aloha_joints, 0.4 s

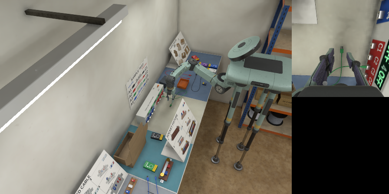R joints 27 101 -79 104 106 -97 -11, 648 215 108, -2 1 -100, 100 2 -2, 37. Torso joints 601. Base. Camera 197 1523 1517, 34 -63 -70, -91 -41 -8
[0.477, 1.771, -1.371, 1.824, 1.841, -1.701, -0.199, 0.31, 0.601, 0.000, 0.000, 0.000]

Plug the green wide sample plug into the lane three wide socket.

[0.563, 1.709, -1.427, 1.906, 1.753, -1.664, -0.228, 0.31, 0.602, 0.000, 0.000, 0.000]
